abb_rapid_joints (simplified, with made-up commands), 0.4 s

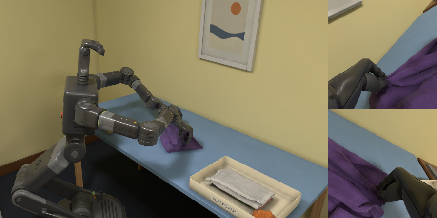R joints 88 35 -87 95 48 -72 68, 599 -135 830, -1 0 -100, 100 -5 -1, 0, tips 14 37 125, 21 51 126, 2 49 126, -12 47 122, -28 49 109. L joints 97 35 -112 100 17 -57 98, 637 126 826, 41 -2 -91, -91 4 -41, 0, tips 15 -39 125, 22 -53 126, 5 -52 126, -12 -47 122, -28 -49 109. Torso joints 209. Base. Camera 61 -1656 1721, 24 89 -40, 97 -24 3
T_ROB_R: MoveAbsJ [88.0,35.2,-87.1,94.8,48.4,-72.3,68.2], v10, fine, tool0;
T_ROB_R: g_MoveTo 0.0;
T_ROB_R: Set_thumb [14.1,36.9,124.9];
T_ROB_R: Set_index [21.5,51.2,125.9];
T_ROB_R: Set_middle [2.1,49.4,125.7];
T_ROB_R: Set_ring [-12.1,47.2,121.9];
T_ROB_R: Set_little [-28.0,49.3,109.4];
T_ROB_L: MoveAbsJ [97.2,35.0,-111.7,99.6,17.3,-56.7,97.7], v10, fine, tool0;
T_ROB_L: g_MoveTo 0.0;
T_ROB_L: Set_thumb [14.7,-39.0,124.9];
T_ROB_L: Set_index [21.7,-53.2,126.5];
T_ROB_L: Set_middle [4.6,-52.2,125.5];
T_ROB_L: Set_ring [-12.2,-46.9,121.9];
T_ROB_L: Set_little [-27.8,-48.6,109.3];
Set_torso [208.8];
Set_base [0.0,0.0,0.0];

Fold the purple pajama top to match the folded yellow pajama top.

T_ROB_R: MoveAbsJ [87.4,34.6,-87.2,93.6,47.8,-71.5,68.1], v20, fine, tool0;
T_ROB_R: Set_thumb [18.8,70.0,109.1];
T_ROB_R: Set_index [18.9,31.3,117.0];
T_ROB_R: Set_middle [4.7,40.1,120.3];
T_ROB_R: Set_ring [-12.1,47.8,121.9];
T_ROB_R: Set_little [-27.9,50.0,109.4];
T_ROB_L: MoveAbsJ [97.2,35.0,-111.7,99.7,17.3,-56.7,97.7], v10, fine, tool0;
T_ROB_L: Set_thumb [18.6,-72.7,108.4];
T_ROB_L: Set_index [19.0,-31.9,117.1];
T_ROB_L: Set_middle [4.9,-42.8,120.3];
T_ROB_L: Set_ring [-12.2,-46.8,121.9];
T_ROB_L: Set_little [-27.7,-48.5,109.3];
Set_base [0.1,0.0,0.0];
